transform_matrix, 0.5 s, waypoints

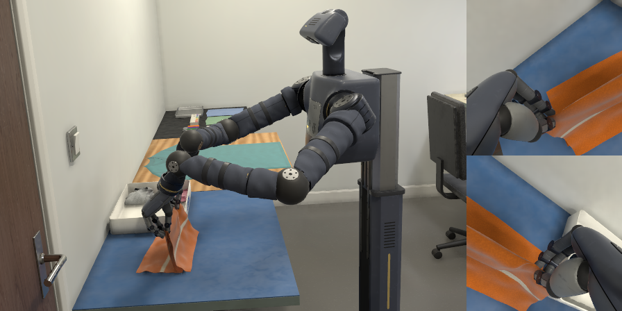R 591 20 125, -18 3 -98, 96 -22 -18, 0, tips 16 42 123, 22 56 126, 4 54 125, -13 49 122, -27 51 109. L 634 220 128, -20 -9 -98, -96 21 18, 0, tips 15 -38 125, 21 -51 126, 4 -49 125, -13 -47 122, -28 -49 109. Base. Camera 634 1751 748, -13 -96 -26, -99 15 -6
right matrix: 0.219 0.959 -0.178 0.591 0.976 -0.217 0.031 0.020 -0.009 -0.181 -0.984 0.125; gripper: 0.000; thumb: 0.016 0.042 0.123; index: 0.022 0.056 0.126; middle: 0.004 0.054 0.125; ring: -0.013 0.049 0.122; little: -0.027 0.051 0.109
left matrix: -0.194 -0.960 -0.200 0.634 -0.973 0.214 -0.087 0.220 0.126 0.178 -0.976 0.128; gripper: 0.000; thumb: 0.015 -0.038 0.125; index: 0.021 -0.051 0.126; middle: 0.004 -0.049 0.125; ring: -0.013 -0.047 0.122; little: -0.028 -0.049 0.109
base: 0.000 0.000 0.000

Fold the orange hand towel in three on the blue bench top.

right matrix: 0.243 0.935 -0.258 0.622 0.970 -0.235 0.064 0.011 -0.001 -0.266 -0.964 0.090; thumb: 0.016 0.055 0.118; index: 0.021 0.045 0.122; middle: 0.004 0.051 0.124; ring: -0.013 0.050 0.122; little: -0.028 0.052 0.109
left matrix: -0.209 -0.936 -0.284 0.671 -0.971 0.234 -0.056 0.209 0.119 0.264 -0.957 0.091; thumb: 0.017 -0.058 0.117; index: 0.020 -0.039 0.121; middle: 0.005 -0.045 0.123; ring: -0.013 -0.048 0.122; little: -0.028 -0.048 0.109
base: 0.000 0.000 -0.001
